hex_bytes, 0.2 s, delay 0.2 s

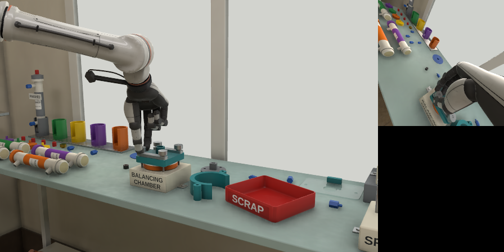R -140 258 1055, 2 100 -1, 8 0 100, 13, tips 24 48 177, 34 82 178, 8 83 177, -14 57 85, -30 58 76. Camera 375, 0 19 98, 100 1 0

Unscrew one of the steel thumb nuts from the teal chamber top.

7FE7FE8037F680248FFF98008008008008008008008008007FE8077F47F98087EC
